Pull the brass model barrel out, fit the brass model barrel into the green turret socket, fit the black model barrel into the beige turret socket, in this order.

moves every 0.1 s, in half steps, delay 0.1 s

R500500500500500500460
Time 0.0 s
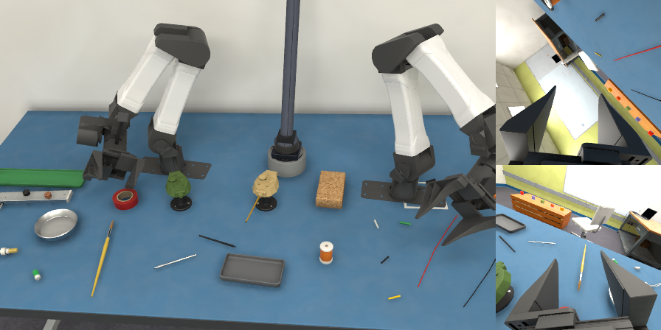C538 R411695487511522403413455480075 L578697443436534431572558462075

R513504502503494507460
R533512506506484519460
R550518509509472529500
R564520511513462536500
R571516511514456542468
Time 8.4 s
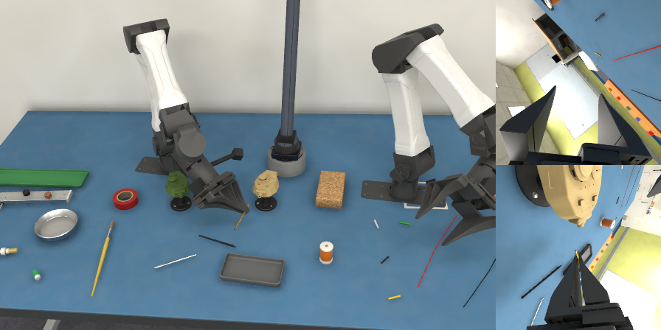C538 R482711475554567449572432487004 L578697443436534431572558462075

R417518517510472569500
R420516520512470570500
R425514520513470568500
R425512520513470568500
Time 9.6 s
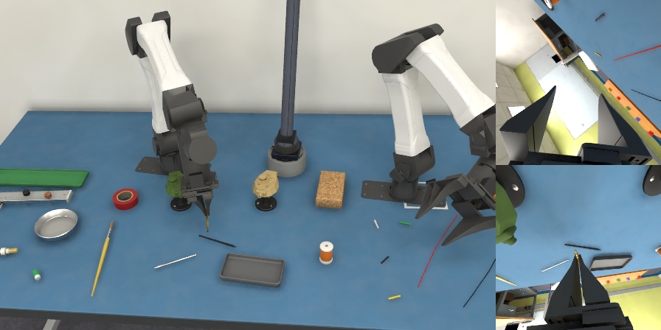C538 R460712477508593465599496512004 L578697443436534431572558462075

R431492505507474563500
R437492502506476558500
R445492505506480551500
R450494519504484542500
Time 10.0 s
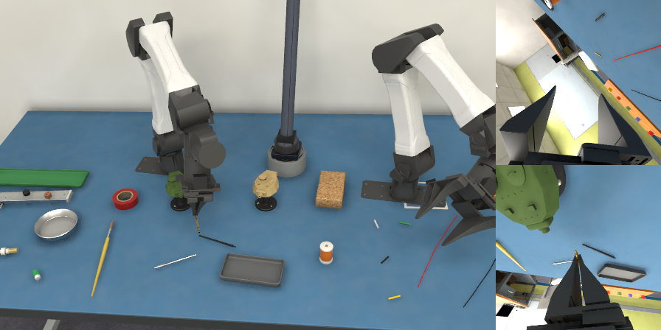C538 R453712478489594467596519522004 L578697443436534431572558462075

R456494531504488532500
R466494537502494521500
R474498543501500513500
hold
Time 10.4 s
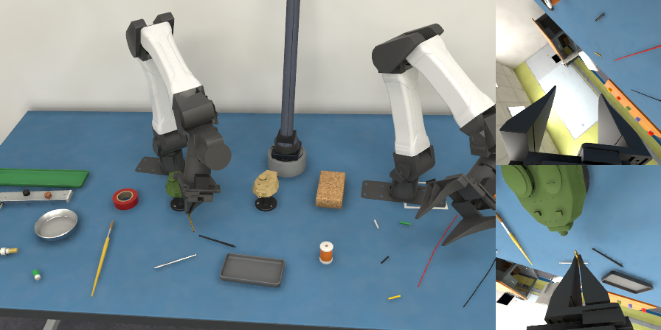C538 R449712480479592468592530526004 L578697443436534431572558462075

R485498528499502504500
hold
hold
hold
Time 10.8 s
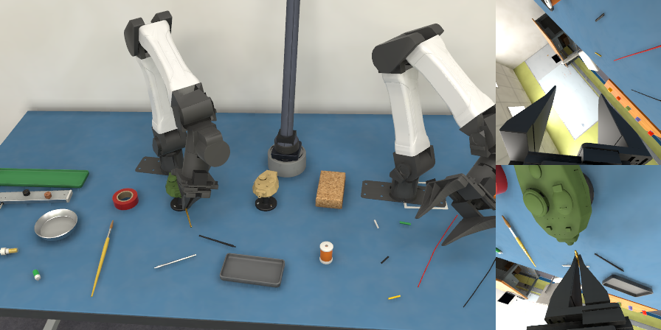C538 R447711483478592468591531526004 L578697443436534431572558462075

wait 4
R492498519503498502500
R488500528507494500500
R487498532
R486500534
R487500532509494501500
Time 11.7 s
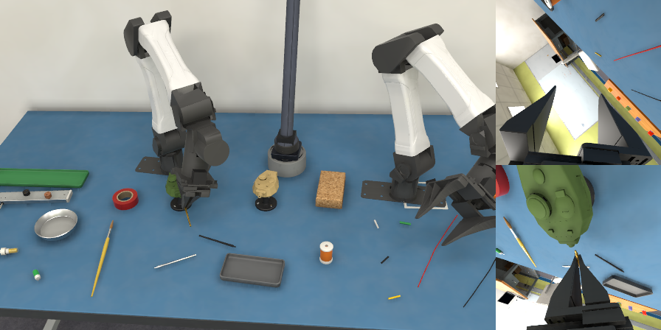C538 R447711484478592468591531527004 L578697443436534431572558462075

R490502532510496502500
R490504527
hold
hold
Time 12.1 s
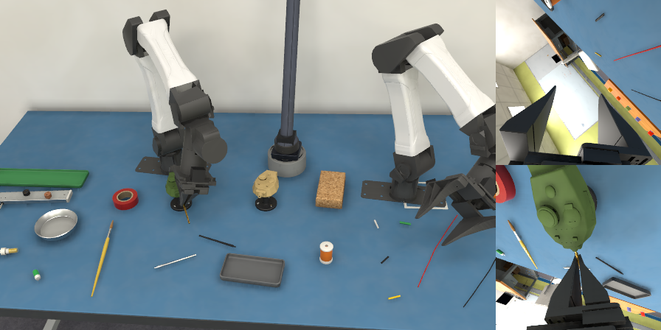C538 R446711486478593469591531528004 L578697443436534431572558462075

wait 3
R485504538514500505500
R478506555520504507500
R468506580531504512500
R458506608540502516500
R447502631551502521500
R441502642557502523500
R441502642559500524500
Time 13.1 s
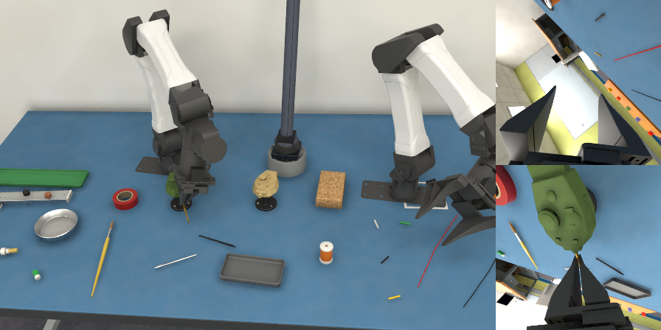C538 R445711487477593470591531527004 L578697443436534431572558462075

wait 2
R453502611548500519500
R464502590538500515500
R473502566528500512500
R481500545519500508500
R490498525511500505500
R498496506502500501500
R508492486494500498500
R514490470486500495500
R514490466485500494500
R512490472486500495500
R506492485494500498500
R498496499500500500500
R499496502502500501500
hold
R499496502
hold
R499496502500500500524
R501496498
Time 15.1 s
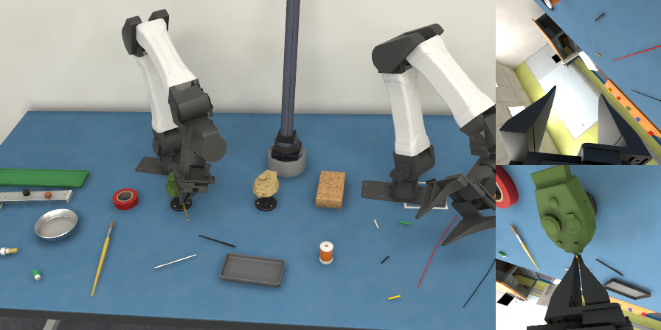C538 R445711488478593469591531527004 L578697443436534431572558462075

R502496497498500499500
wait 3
R503478502502498504500
R501458506507496507500
R488430504508488506500
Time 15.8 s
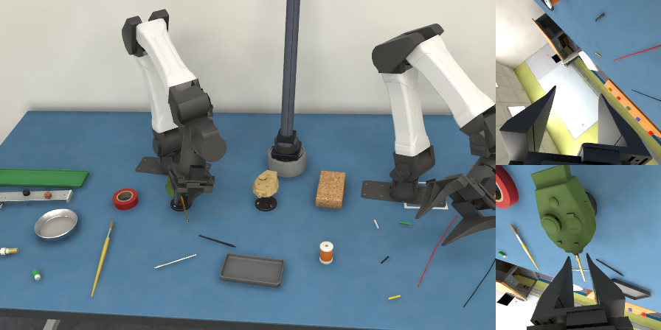C538 R445711488478593470591531527028 L578697443436534431572558462075

R469406495509482501500
R441400490507480500500
R412404489506480499500
R400412493504486498500
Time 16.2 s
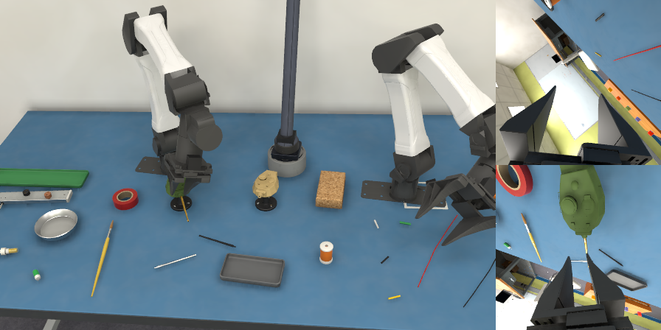C538 R441700485478593470590531530028 L578697443436534431572558462075

R406424495502492497500
R422438496501498496500
R442452496498504496500
R463464496496504495500
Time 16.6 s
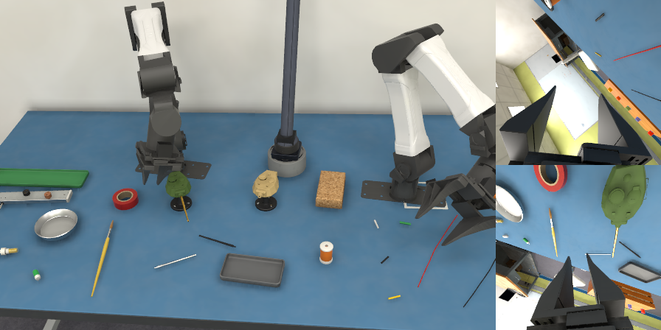C538 R429692484478593470591531529028 L578697443436534431572558462075

hold
R492482501
hold
L497500500501500498460
